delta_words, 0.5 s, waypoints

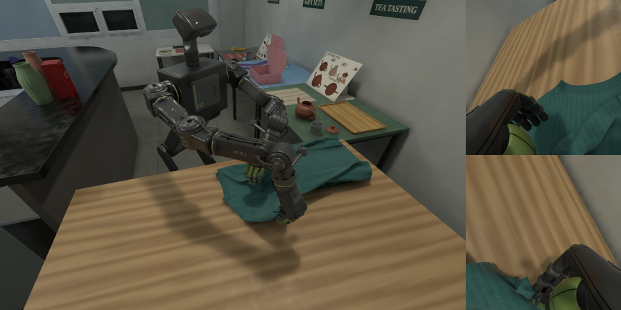R 150 567 408, -24 94 25, 66 34 -67, 0, tips 15 38 125, 21 51 125, 5 50 126, -12 47 122, -28 49 110. L 77 592 612, 1 100 0, 66 0 75, 50, tips 15 -15 124, 21 -79 126, 4 -80 125, -13 -80 122, -28 -82 109. Base. Camera 1488, -2 63 78, 100 3 0

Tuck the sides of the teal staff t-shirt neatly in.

R right 0 tipaway 0 open 1t504536482i498482491m500487493r500500500l500500500 L right 6 up 29 away 10 ccw 2 open 1t500501500i500500500m500500500r499500500l500500500 B500500500
